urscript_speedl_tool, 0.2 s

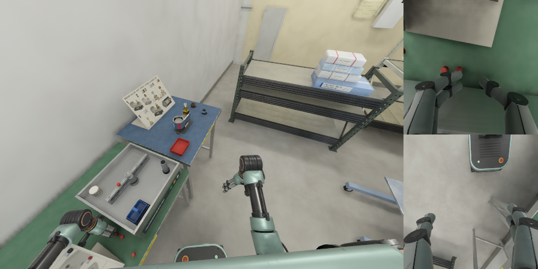R 191 707 278, 0 100 0, -100 0 -7, 126, tips 0 -75 146, 12 74 147, -12 74 147. L -475 840 116, 0 100 0, -95 0 32, 31, tips 0 24 145, 12 -23 146, -12 -23 147. Base. Camera 1661, 0 74 68, 100 0 0

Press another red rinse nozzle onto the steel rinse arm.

speedl(in_tool([0.000, 0.000, 0.000, 0.00, 0.00, 0.00]), a=5) # right
rq_move(0) # right
set_thumb([0.000, 0.000, 0.000]) # right
set_index([0.000, 0.000, 0.000]) # right
set_middle([0.000, 0.000, 0.000]) # right
speedl(in_tool([-0.001, -0.012, 0.025, 0.01, 0.01, 0.05]), a=5) # left
rq_move(193) # left
set_thumb([0.000, 0.000, 0.000]) # left
set_index([0.000, 0.000, 0.000]) # left
set_middle([0.000, 0.000, 0.000]) # left
set_base([0.000, 0.000, 0.00])
